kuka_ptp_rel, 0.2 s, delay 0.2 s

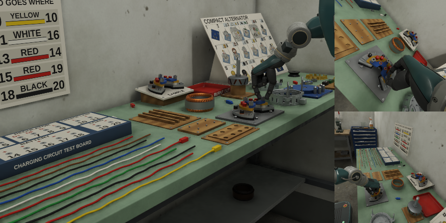R joints 31 84 -55 111 65 -35 17, 465 -342 56, -1 -1 -100, 95 30 -1, 2, tips 14 34 124, 16 57 126, 6 45 63, -10 41 57, -22 41 51. Torso joints 764. Base. Camera -178 815 368, 66 -71 -27, -74 -67 -4

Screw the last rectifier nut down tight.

PTP_REL {A1 -0.75, A2 -3.59, A3 1.56, A4 2.97, A5 -10.82, A6 -14.12, A7 21.36}
GRIP(0.0)
